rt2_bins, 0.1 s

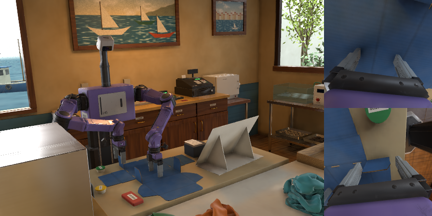R 313 -69 59, 0 0 -100, -100 6 0, 94. L 535 45 15, 0 0 -100, 100 -6 0, 94. Base. Camera 1896 -823 726, -81 55 -20, 57 82 -5

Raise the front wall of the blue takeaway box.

0 128 128 127 128 128 128 1 128 128 128 128 128 128 0 128 128 128
